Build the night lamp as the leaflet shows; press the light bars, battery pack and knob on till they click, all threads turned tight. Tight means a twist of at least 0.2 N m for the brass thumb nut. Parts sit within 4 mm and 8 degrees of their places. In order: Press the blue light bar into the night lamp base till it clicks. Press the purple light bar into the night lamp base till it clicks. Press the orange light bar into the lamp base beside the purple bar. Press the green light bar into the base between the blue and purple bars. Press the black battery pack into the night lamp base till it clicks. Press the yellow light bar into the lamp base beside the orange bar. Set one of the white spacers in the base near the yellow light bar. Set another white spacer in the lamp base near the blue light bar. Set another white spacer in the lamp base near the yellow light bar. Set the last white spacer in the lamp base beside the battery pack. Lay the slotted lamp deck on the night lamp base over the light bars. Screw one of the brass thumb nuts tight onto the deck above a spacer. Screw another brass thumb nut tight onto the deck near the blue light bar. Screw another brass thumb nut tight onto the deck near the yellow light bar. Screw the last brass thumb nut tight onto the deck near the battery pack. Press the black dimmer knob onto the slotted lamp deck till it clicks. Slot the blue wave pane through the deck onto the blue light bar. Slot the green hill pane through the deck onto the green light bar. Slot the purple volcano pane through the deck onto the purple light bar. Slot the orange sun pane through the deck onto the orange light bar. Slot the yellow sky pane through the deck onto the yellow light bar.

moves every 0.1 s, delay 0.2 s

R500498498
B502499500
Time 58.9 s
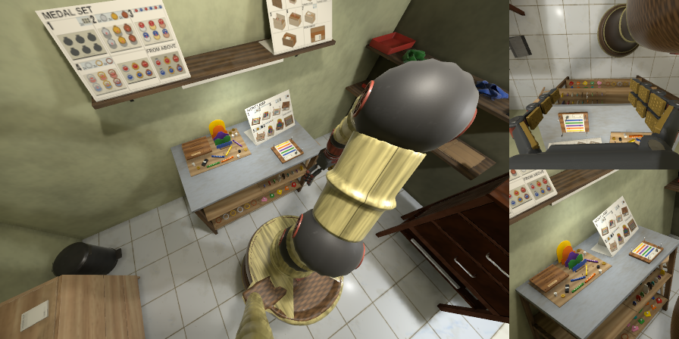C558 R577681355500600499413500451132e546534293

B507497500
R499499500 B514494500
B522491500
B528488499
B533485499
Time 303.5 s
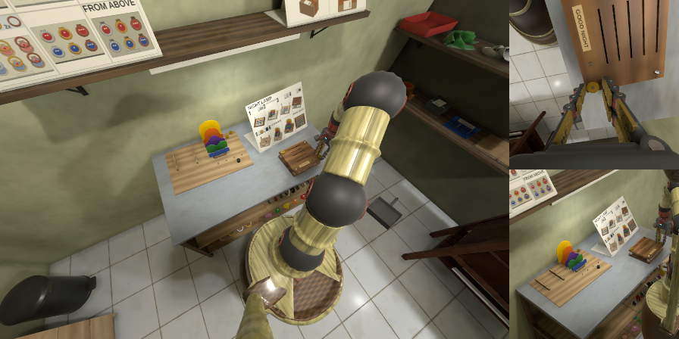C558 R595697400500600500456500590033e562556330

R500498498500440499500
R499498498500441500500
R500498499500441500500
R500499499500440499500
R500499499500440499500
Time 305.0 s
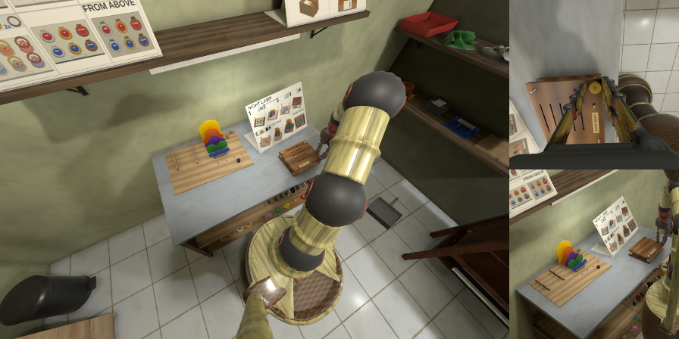C558 R595697400500600500551500414033e562556330

R499498499
hold
hold
hold
hold
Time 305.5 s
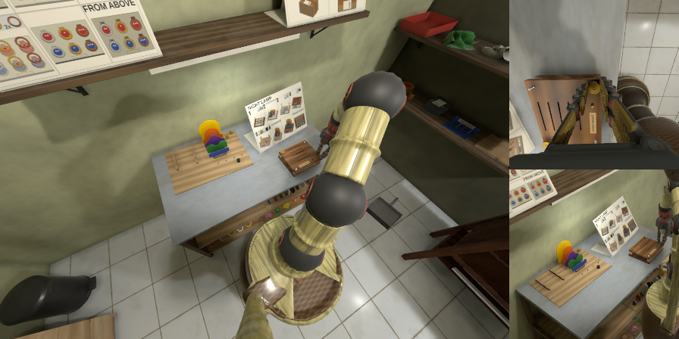C558 R595697400500600500552500415024e562556330

R499498500500505500500
R499498500500526500500
R499498500500548501500
R498498500500558501500
R498498500501560500500
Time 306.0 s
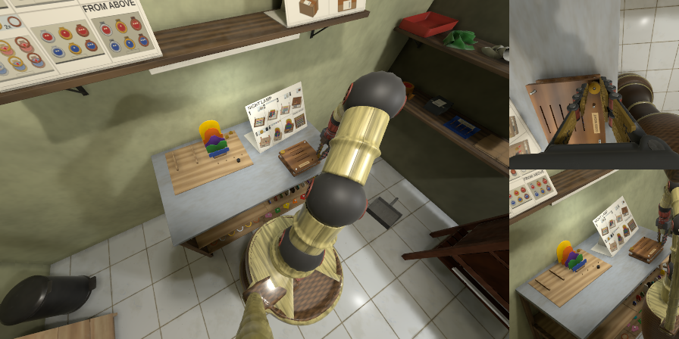C558 R595697400500600500538500407024e562556330

R498498500501560500500
R498498501501560501500
R498498501501561501500
R498498501501561501500
R498498502501561501500
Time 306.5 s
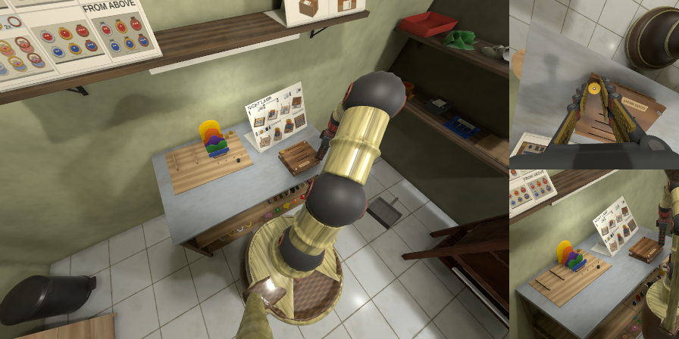C558 R595697400500600499427500432024e562556331

R499498502501561500500
R499498502501560500500
R499498502502560500500
R499498502502561500500
R500498502502561500500
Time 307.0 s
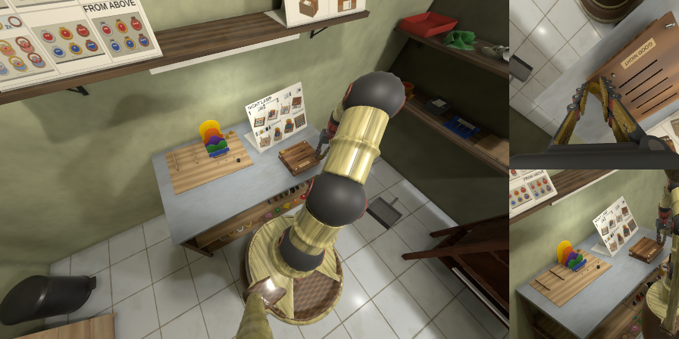C558 R594697400500600498403501526024e562556331

R500498502502560500500
R500498502502560500500
R500498502502561500500
R500498501501561500500
R500498501501560500500
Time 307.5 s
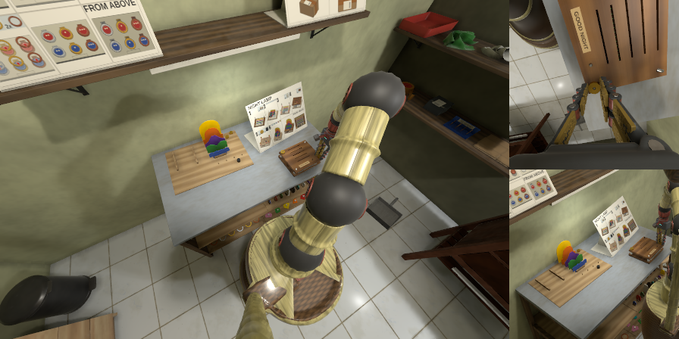C558 R594697400500600499493501600024e562556331

R500498501501560500500
R500498501501561499500
R500498500501557499500
R500498500501536500500
R500498500501514500500
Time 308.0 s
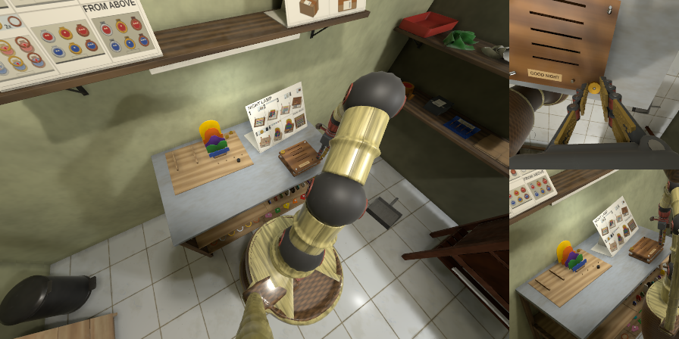C558 R594697400500600499581501559024e562556331

hold
hold
R500498500501514499500
R500498500501528499500
R500498500501533500500
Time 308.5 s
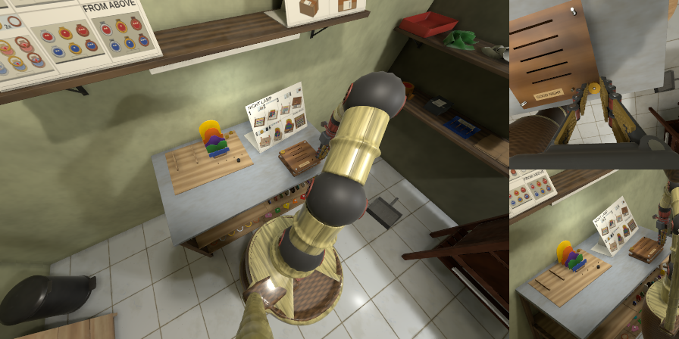C558 R594697400500600499596501529024e562556330

R500498500501532500500
R500498499500526500500
R499498499500517500510
R499498498500509500509
hold
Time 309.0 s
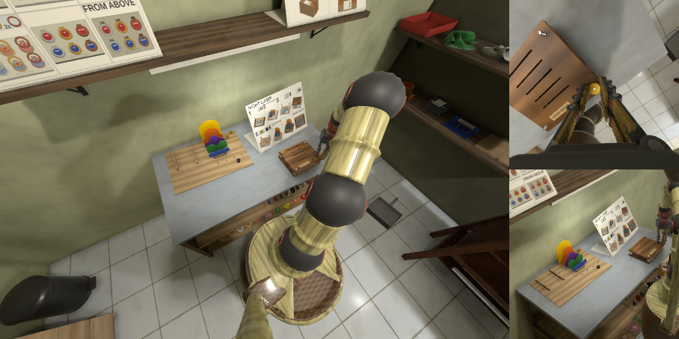C558 R595697400500600500598500479024e562556330

hold
hold
hold
R500497499
R499490499
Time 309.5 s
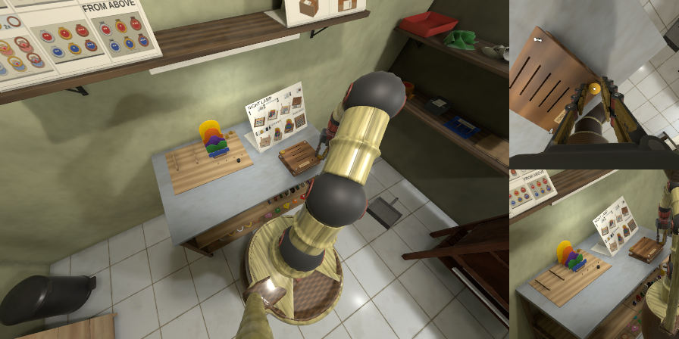C558 R594697400500600500597500474032e562556330

R495484499500500500505
R479483500501499500500
R462487500500496500500
R448492501500490500500
R441495502500485500500
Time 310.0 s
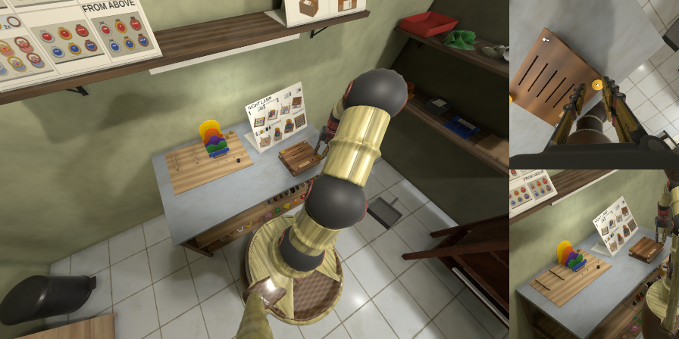C558 R590693400500600500597500474033e559553327

R439496501500478501500
R440496501500471501500
R442497501500466501500
R444498501500463501500
R445498501500461501500
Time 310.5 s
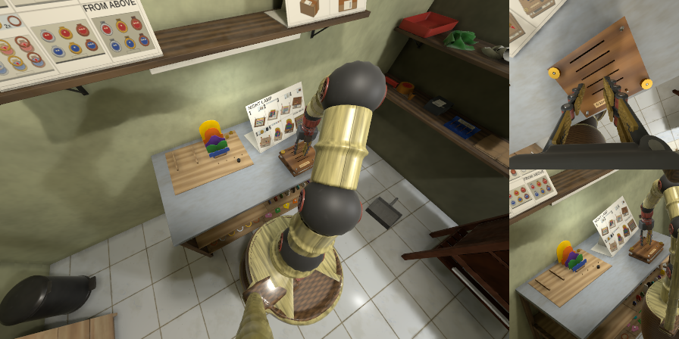C558 R557690401501600500599499514038e543549325

R445498501500460501500
R445498501500460501500
R444498501500460501500
R444498501500460501500
R445498501500460501500
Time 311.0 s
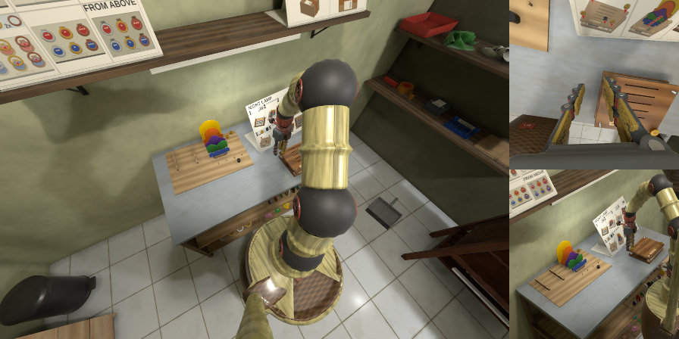C558 R531690402501600500570499572038e533548326

R445498503500460501500
R446498507500460501500e475507512
R447499512500460501500
R449499517500460501500
R452499524500460501500
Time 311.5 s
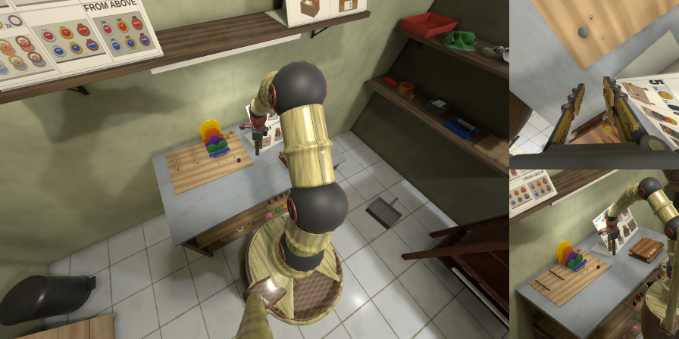C558 R501690404501600500502500600038e520551328

R456498532500460501500
R462498538500460501500
R468498543501461501500
R474498549501465501500
R478499553501469501500
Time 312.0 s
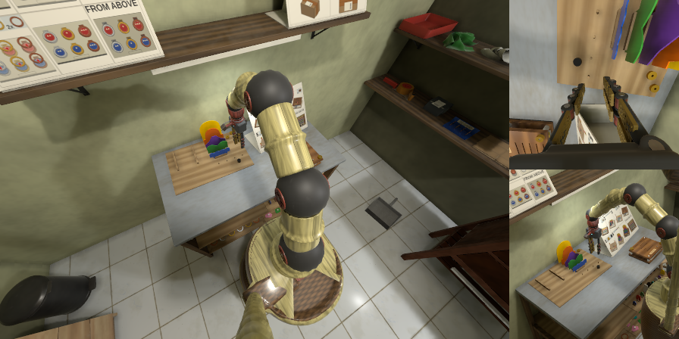C558 R477691419501600499433501575038e508560339

R480501556501474501500
R481504555501480501500
R484508547501488500500
R488511537501494500500
R493512522
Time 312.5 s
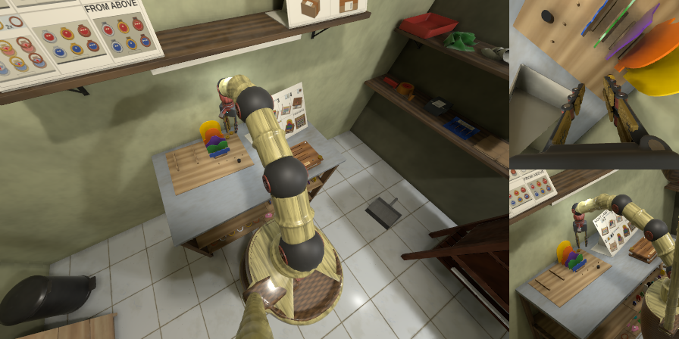C558 R463691447500600499404501529038e500582356

R498512509502500501500
R500509501502500501500
R501506499
hold
hold
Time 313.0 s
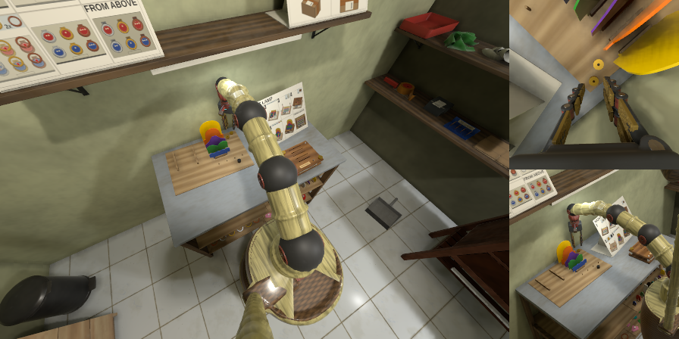C558 R460698458500600499403500524038e497598364

hold
hold
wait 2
R501499498
hold
hold
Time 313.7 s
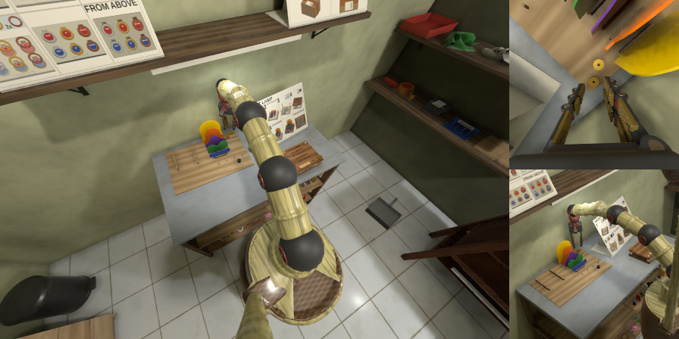C558 R460699458500600500403500524038e497598364

hold
R502506499
R502515499
R502519498
R501515499
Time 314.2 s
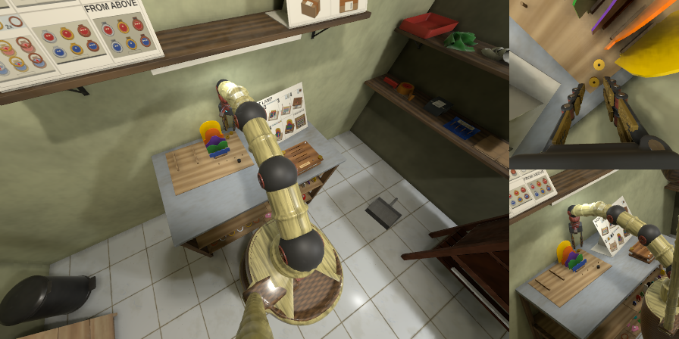C558 R460702458500600500403500524038e497598364

R501511499
R501507498
R501502498
hold
hold
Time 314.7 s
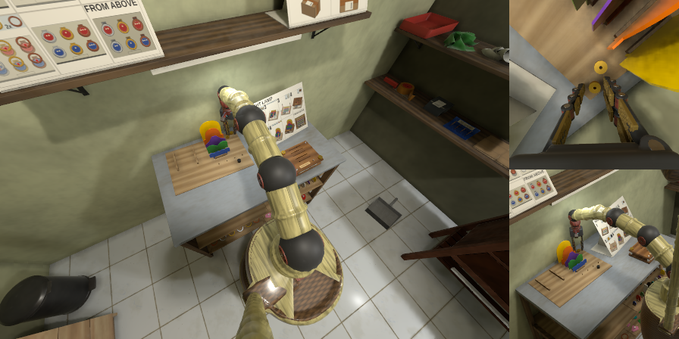C558 R460709458500600500403500524038e497603365

R501499499500500500462
hold
hold
hold
R500497498
hold
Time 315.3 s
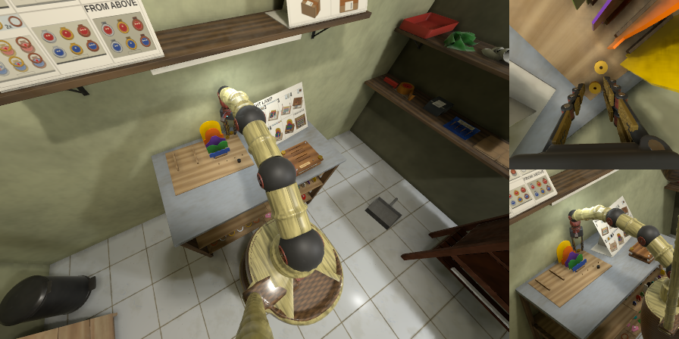C558 R460710458500600500403500524038e497603366

hold
hold
hold
hold
hold
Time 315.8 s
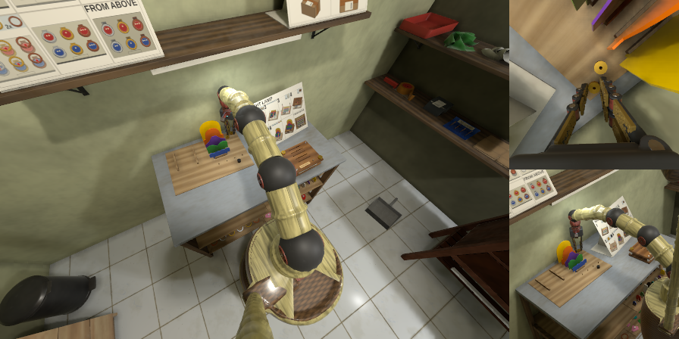C558 R460709458500600500403500524024e497603366

R501495499
R501490499
R501485498
R501483498
R501485498
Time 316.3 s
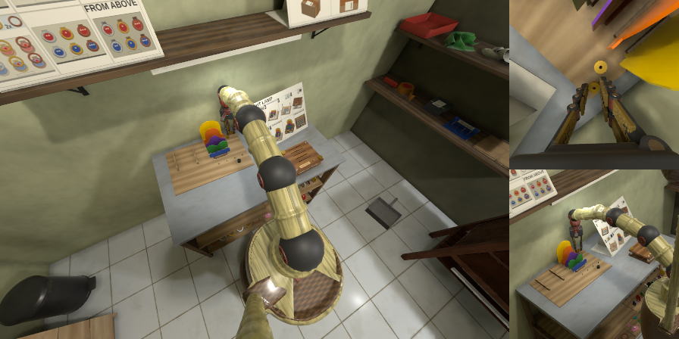C558 R460708458500600500403500524024e497602365

R500488499
R500493499
hold
hold
R502486496
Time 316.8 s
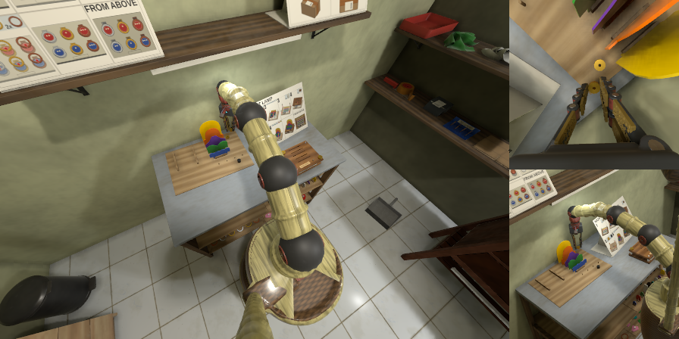C558 R460702458500600500403500524024e497599364

R504474492500498500500
R509466481500495500500
R514469467500490500500
R519475457500483500500
R523484450499477500500
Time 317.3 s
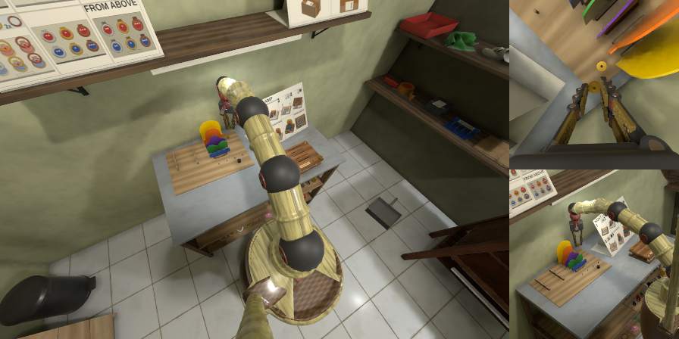C558 R462694454500600500402500520024e499590360

R525493448499470499500
R526497450499464499500
R532499455499460499500
R538499461499459499500
R545499469499459499500
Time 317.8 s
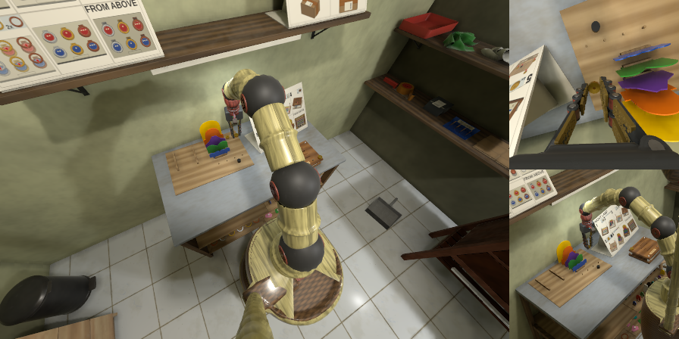C558 R474687429499600501404500472024e507564343

R550499478499459499500
R554499488499459499500
R556499496500459499500
R556498502500459499500
R555498507500459498500
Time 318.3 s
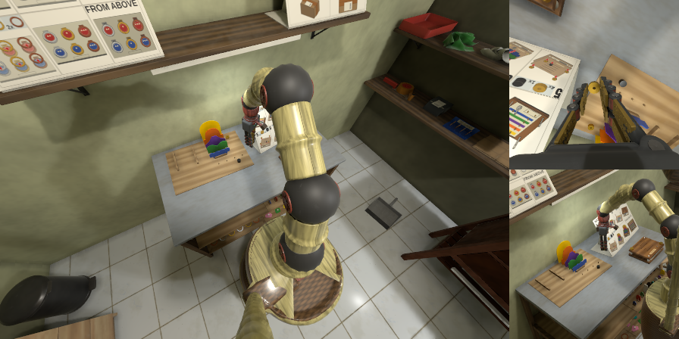C558 R498687415499600500451500413024e519554333

R555499509500459498500
R555499510500459499500
R555498511501460499500
R555498511501460499500
R555499510501461499500
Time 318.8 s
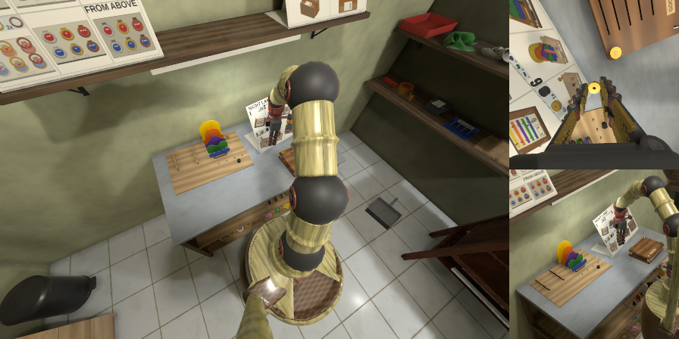C558 R530687419499600499533500406024e534554335

R557499510501463499500
R559500510500469499500
R559501511500475499500
R553502510501483499500
R544503508501491498500
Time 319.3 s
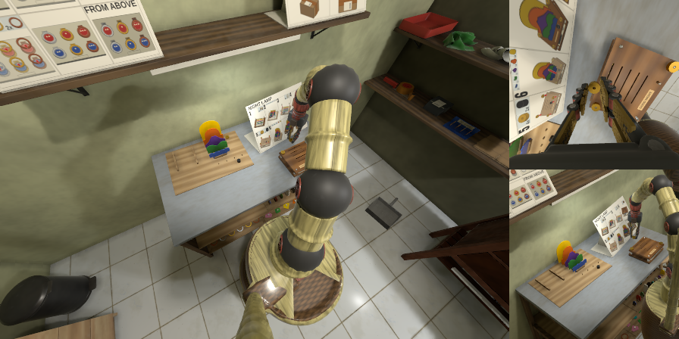C558 R561687425499600499584501445024e548559341

R530505504501496498500
R517506502
R506506501
R501505500
R500503499
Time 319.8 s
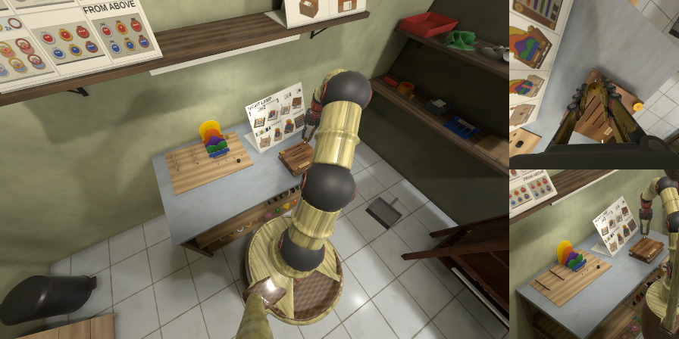C558 R578691428500600500590500457024e554563343

hold
hold
hold
hold
R499498499
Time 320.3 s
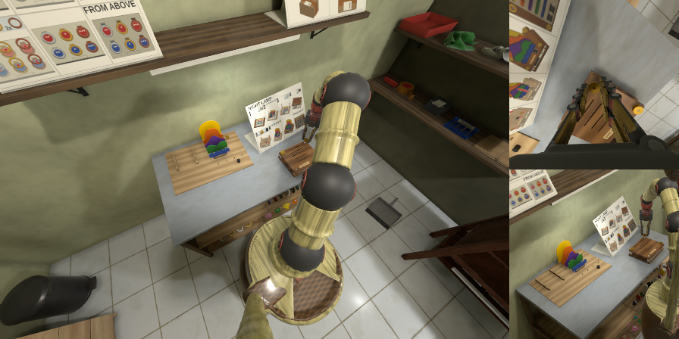C558 R578693429500600500590500457024e555564344

R498498499
hold
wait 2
R500500499
R501502499
R501502499
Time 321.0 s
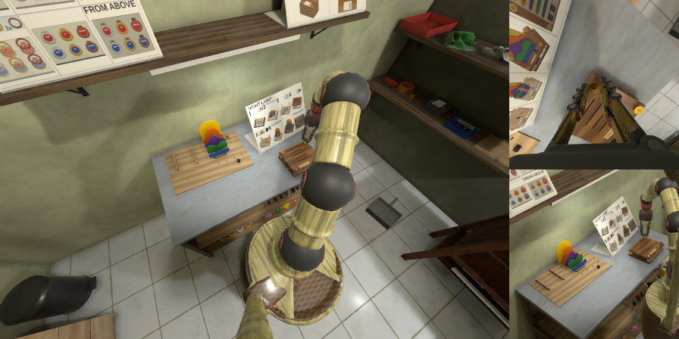C558 R578693429500600500590500457024e555564344

R500501499
R499502499
R499502499
R500502499
R500502498
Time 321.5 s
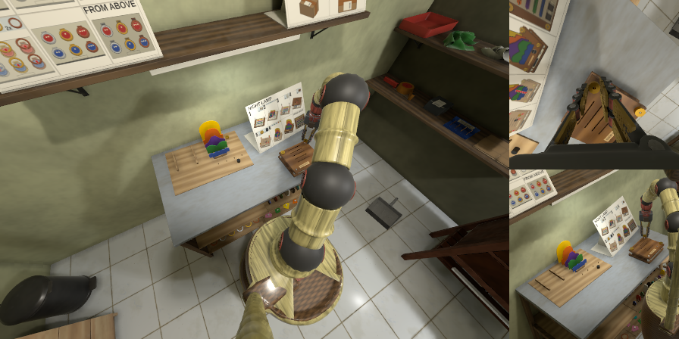C558 R578695429500600500590500457024e555565345

R500503498
R499502499
R499500499
hold
hold
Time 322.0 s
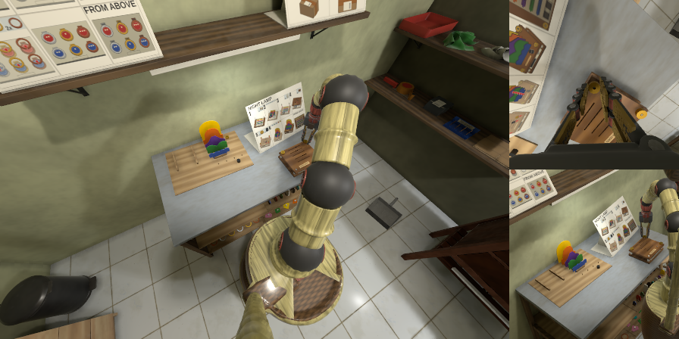C558 R578697429500600500590500457024e555566346

R499500499500525500500
R499499499500550501500
R499499498501559501500
R498499499501560500500
R498499499500560500500
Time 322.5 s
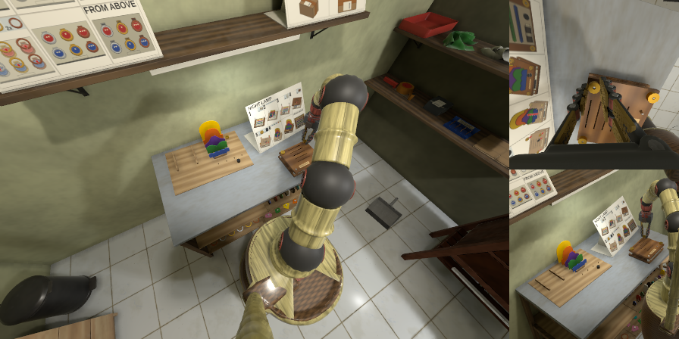C558 R578697429500600500561500421024e555567346

R497499499500559501500
R497499500501559501500
R497499500501560501500
R497499500501560501500
R497499501501560501500
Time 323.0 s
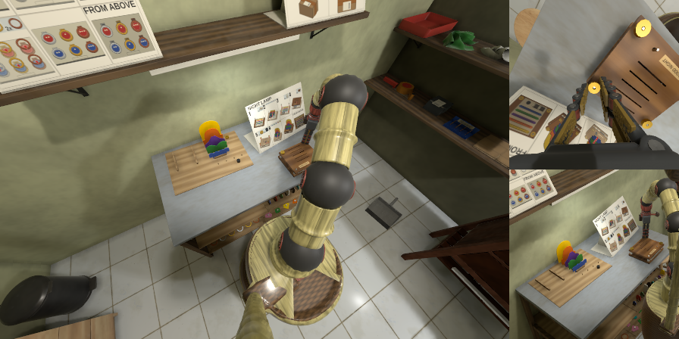C558 R578697429501600500455500411024e555566346

R497499501501559501500
R497499502501559501500
R498499502501560501500
R498499502502560501500
R498499503502560501500
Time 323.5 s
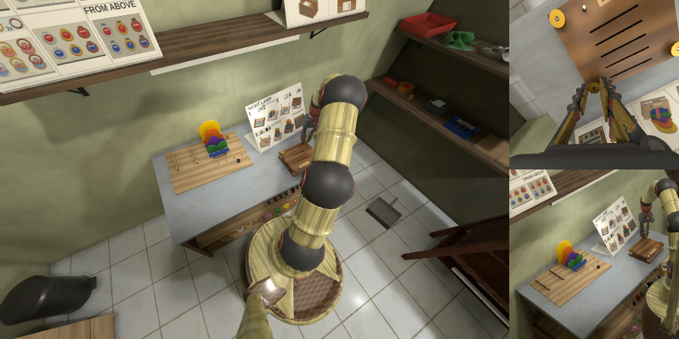C558 R578697429501600499401501512024e555567347

R498499503502559501500
R499499503502559501500
R499499503502560500500
R500499503502560500500
R500499502502560500500
